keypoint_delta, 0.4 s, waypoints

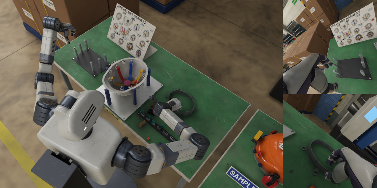R 212 1307 784, 20 97 16, 73 -26 63, 23, tips 15 27 125, 23 66 125, 6 66 125, -10 40 66, -21 39 59. L -447 1018 1124, 0 100 0, -23 0 -97, 55, tips 15 -12 125, 24 -82 126, 6 -82 125, -10 -40 66, -22 -39 59. Base. Camera 2113, 0 83 56, 100 0 0

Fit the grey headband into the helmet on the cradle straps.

R501517500510498509491504492t500508500i500494500m500495500r500500500l501500500 L500500500499501495501500504t500500500i500500500m500500500r500500500l500500500 B500500500
